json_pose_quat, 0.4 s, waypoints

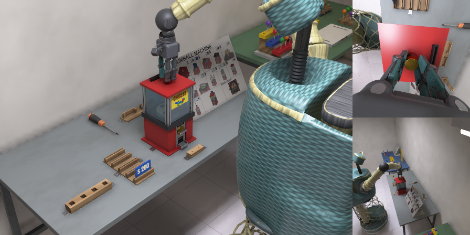R 633 -87 326, -1 0 -100, 96 -29 -1, 29. Base. Camera -442 1127 1191, 54 -64 -55, -76 -65 0
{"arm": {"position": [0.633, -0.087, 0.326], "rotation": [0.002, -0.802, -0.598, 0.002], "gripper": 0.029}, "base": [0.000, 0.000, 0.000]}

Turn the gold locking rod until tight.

{"arm": {"position": [0.634, -0.086, 0.326], "rotation": [-0.002, -0.987, -0.163, 0.002], "gripper": 0.000}}
